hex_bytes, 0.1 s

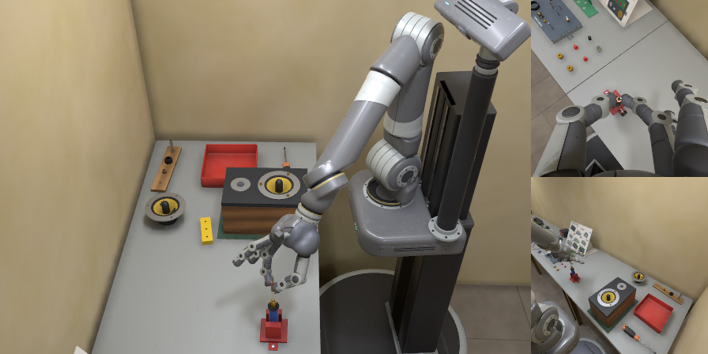R -2 1130 912, -43 83 -36, -70 -6 71, 4, tips 0 -16 175, 30 95 176, 0 11 178, -30 95 176. Base. Camera 1331, -1 66 75, 100 2 0

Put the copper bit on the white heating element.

7FA802809800800800FFF800800800800800800800800800800800800800800800
